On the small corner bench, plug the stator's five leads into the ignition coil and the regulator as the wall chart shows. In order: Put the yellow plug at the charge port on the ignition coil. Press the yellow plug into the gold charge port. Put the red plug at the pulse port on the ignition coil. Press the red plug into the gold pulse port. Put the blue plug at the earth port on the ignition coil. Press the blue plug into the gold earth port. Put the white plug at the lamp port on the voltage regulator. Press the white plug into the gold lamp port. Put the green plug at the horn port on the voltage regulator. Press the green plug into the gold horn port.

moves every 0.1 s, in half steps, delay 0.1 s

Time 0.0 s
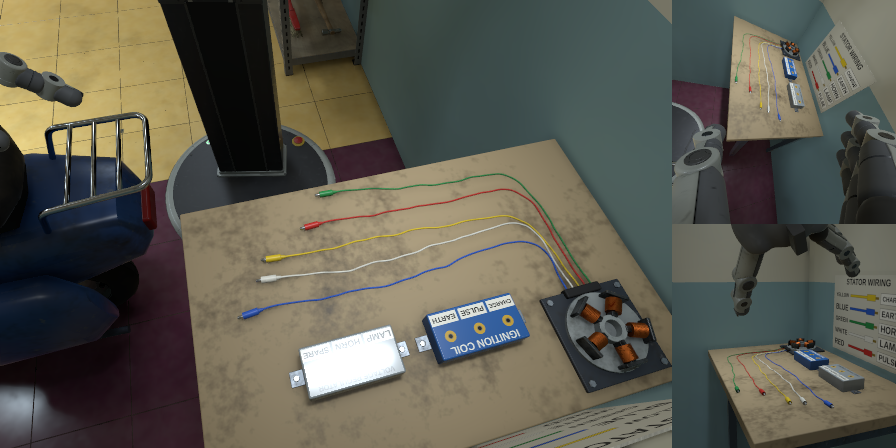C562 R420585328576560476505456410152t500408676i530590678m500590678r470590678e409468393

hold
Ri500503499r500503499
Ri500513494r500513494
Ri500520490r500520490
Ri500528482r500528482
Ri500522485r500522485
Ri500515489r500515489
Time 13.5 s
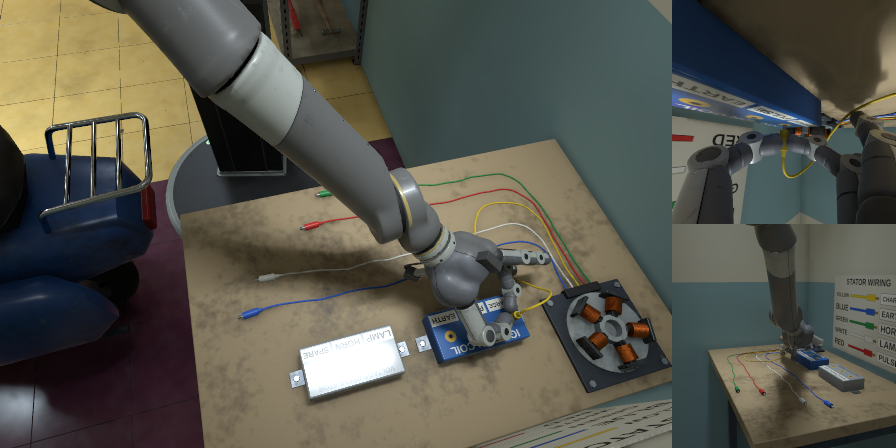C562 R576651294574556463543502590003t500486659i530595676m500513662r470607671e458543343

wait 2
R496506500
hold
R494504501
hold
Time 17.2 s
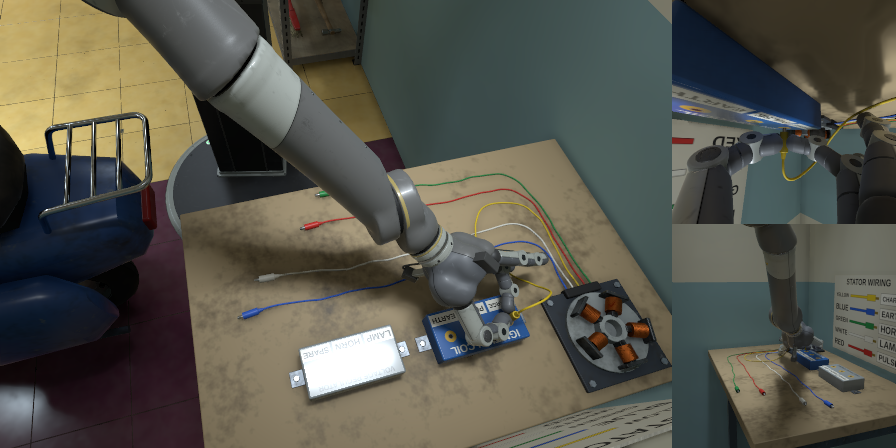C562 R576652295575556463543502590004t500486658i530606671m500513661r470610669e458544343

Rt500492500i500514489m500508500r500511491
Rt500496500i500509492m500505501r500505496
Rr500504496
R502496500i500503498r500502498
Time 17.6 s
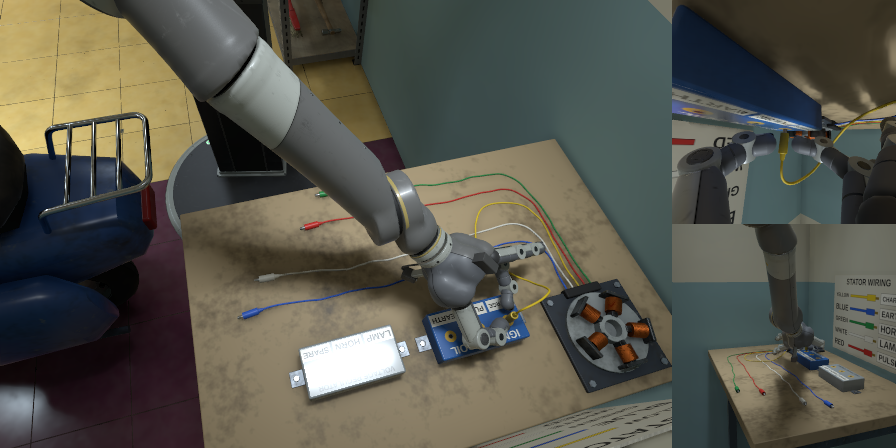C562 R575653294574556463543502590018t500478658i530623658m500520660r470623659e458544343

R504484498m500499500
R508474495
R514478495
R516490494
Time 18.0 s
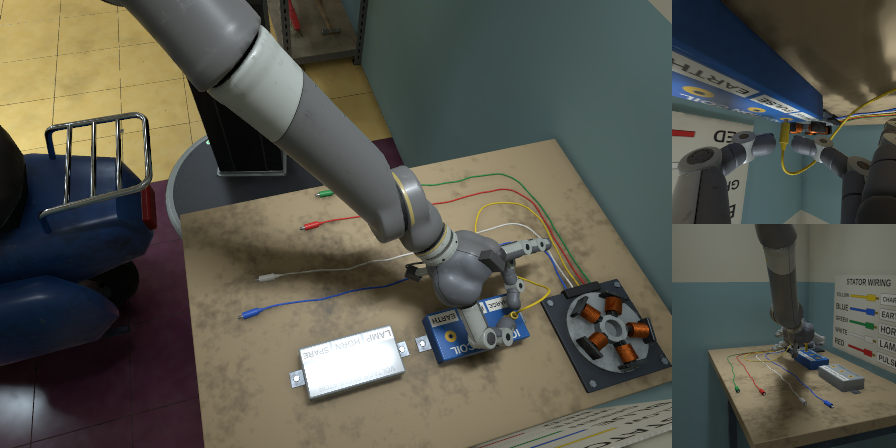C562 R577649294575556463543502590017t500478658i530625657m500519660r470624657e458541343

R510496495
hold
hold
Rt500505500m500495500
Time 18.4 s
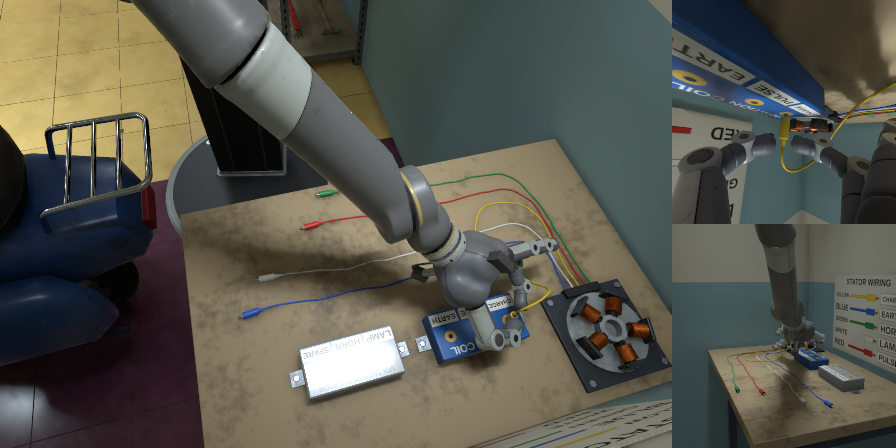C562 R578648293574556463543502590017t500478658i530625657m500519660r470624657e460541343

hold
Rt500505500m500495500
Rt500504500m500495500
Rt500504500m500495500
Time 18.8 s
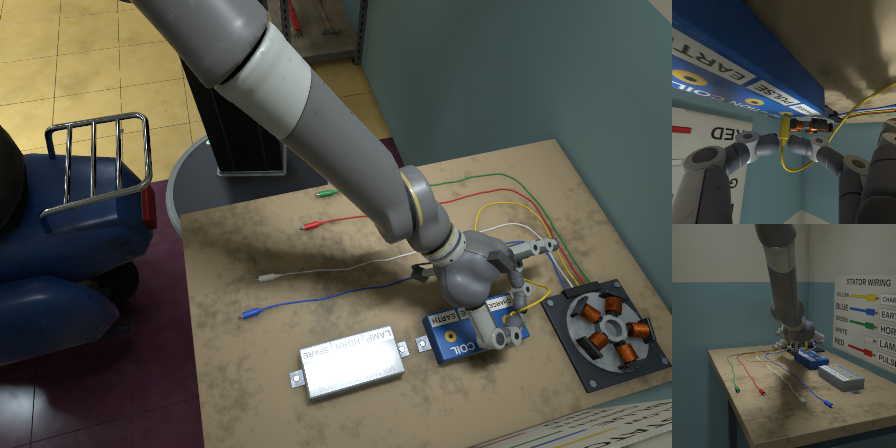C562 R578648293574556463543502590008t500483658i530625657m500514660r470624657e460541343

Rt500504500m500495500
Rt500502498m500495497
Rt500509494i500496503m500485491r500494505
Rt500514490i500493506m500476484r500493506
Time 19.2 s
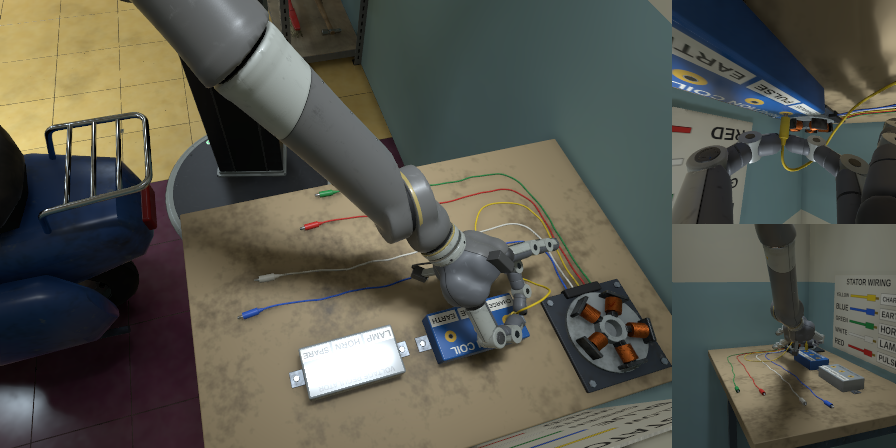C562 R578648293575556463543502590003t500485658i530625657m500511660r470624657e460541343

Rt500516490i500490508m500475483r500493506
R500502498t500516490i500492506m500475483r500492506
R498504498t500518489i500494504m500473480r500492506
R498508498t500519488i500498502m500470478r500492506
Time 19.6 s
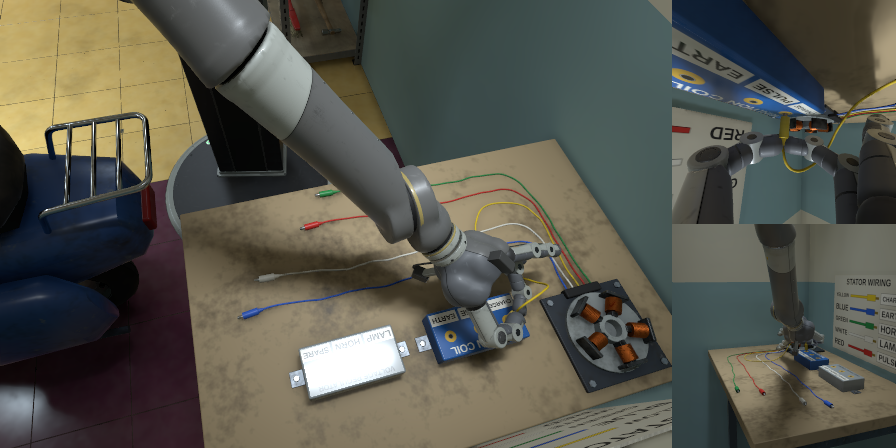C562 R579648293575556463543502590000t500487656i530610669m500508658r470615665e460541343

R498512498r500492505
R498516500i500502499r500492505
R498520500t500518488i500499500r500493504
R498524500i500498501r500493504
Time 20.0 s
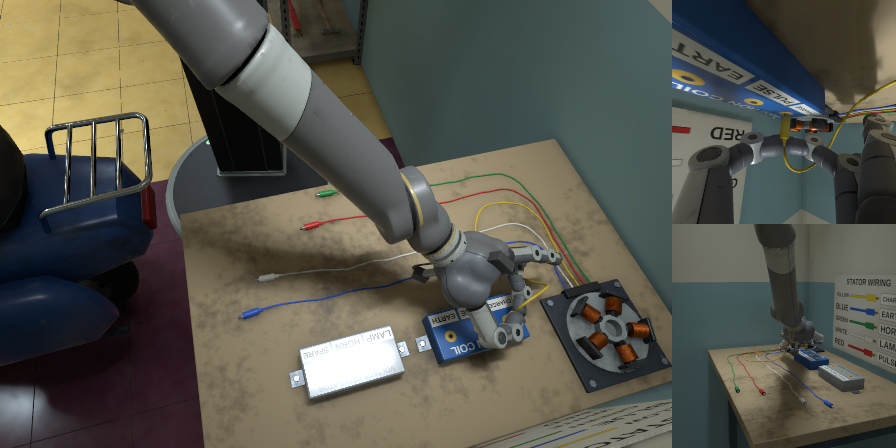C562 R579648293575555463543502590000t500488656i530608670m500509658r470606671e460542343

R498526500
R498526502i500495503r500495502
R496526502
Rr500497501
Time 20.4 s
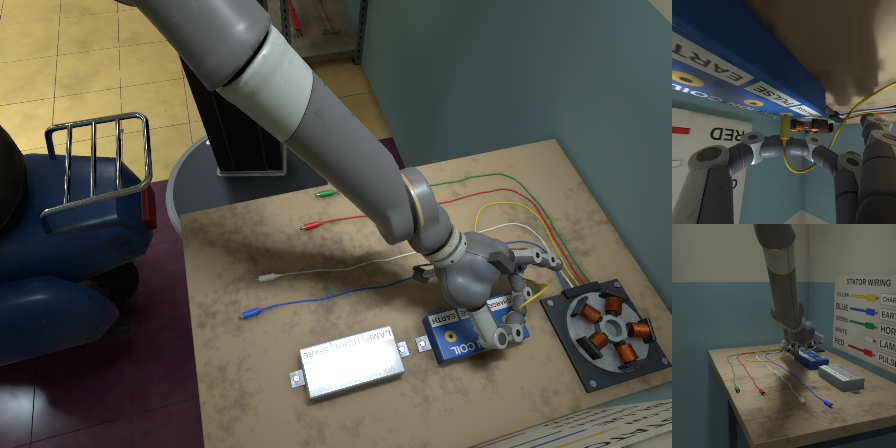C562 R579648293575555463543502590000t500488655i530605672m500508657r470599675e461542343

Rr500496501
hold
hold
R498526500
R500528500
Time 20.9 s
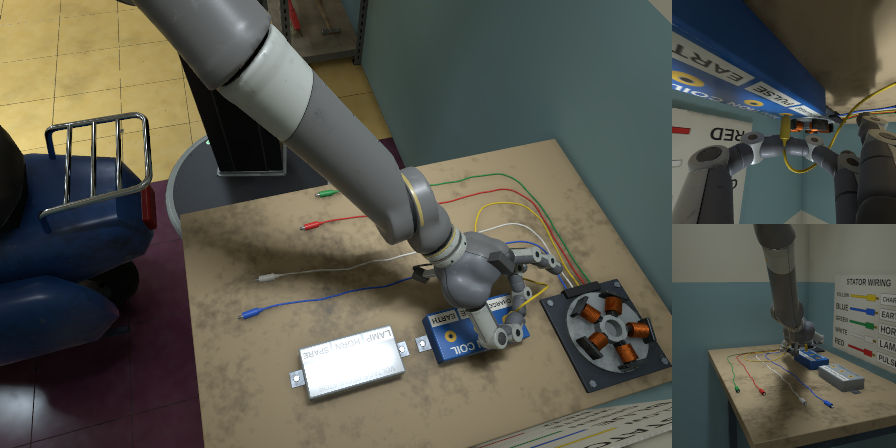C562 R579648293575555463543502590000t500488655i530602674m500509657r470594676e461542343

hold
R498530500
R496532502
R494532503e485528493
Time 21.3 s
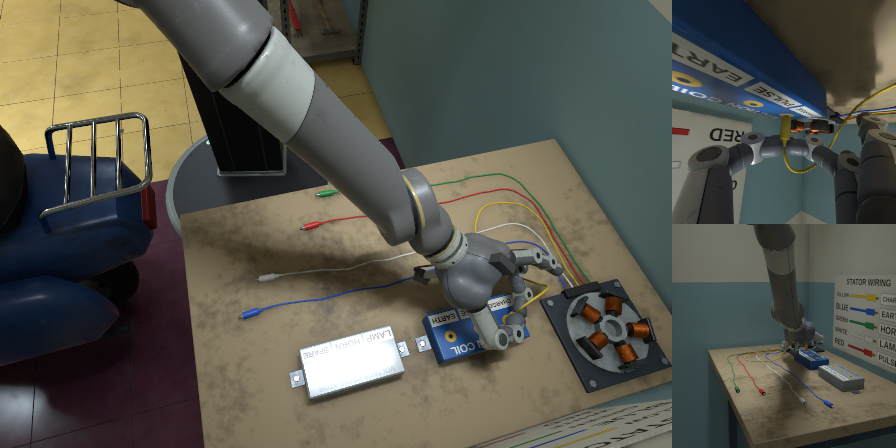C562 R579649293575555463543502590000t500488655i530602674m500508657r470594676e461543343

R490530503e481528496
R490530505e490524497
R492532503e496522498
R494534503
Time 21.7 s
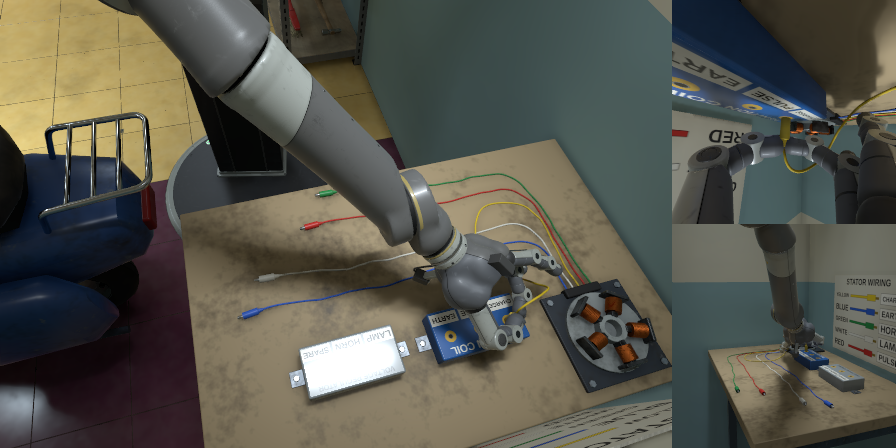C562 R579650293575555463543502590000t500488655i530602674m500509657r470594676e460544343

hold
hold
hold
R492520503
R492508503
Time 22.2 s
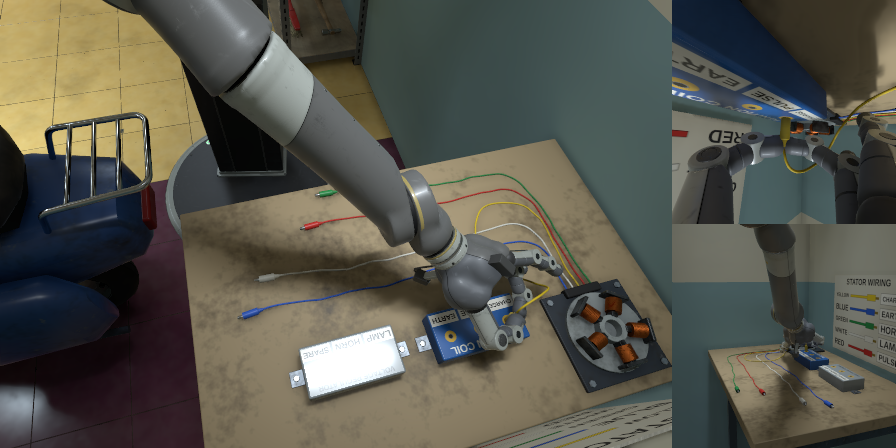C562 R580650293575555463543502590000t500489655i530602674m500509657r470594676e461544343

R494504503
R494500503
hold
Rr500501500
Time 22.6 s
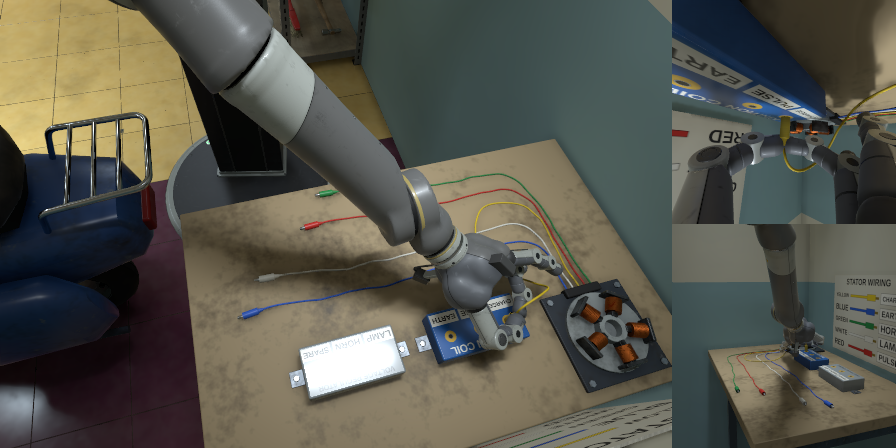C562 R579649293574556463543502590000t500488656i530602674m500509658r470594676e461543343

Rt500512492i500505497m500478485r500508497
Rt500501498i500516489m500494496r500519490
Rt500494501i500517488m500507501r500523486
Rt500493502m500509502r500519487
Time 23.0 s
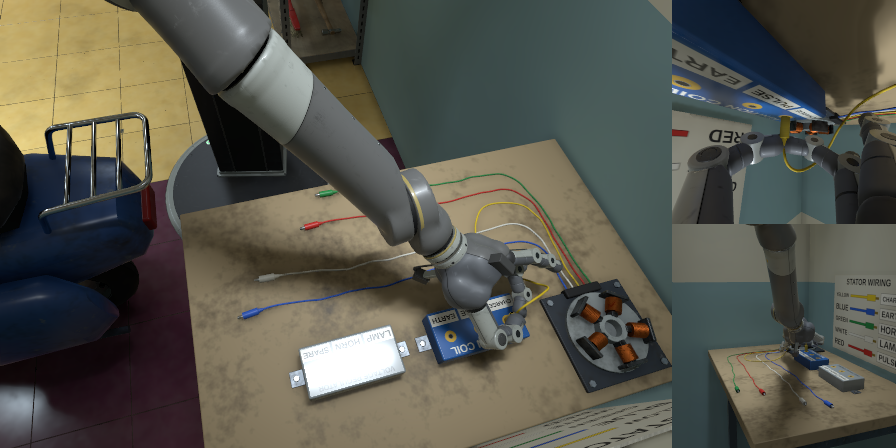C562 R579649293574556463543502590000t500487656i530607671m500509658r470602673e460543343

R496502500t500493502i500511491m500509502r500514489
Rt500496501m500507502
Rm500502500r500505496
Rm500499500
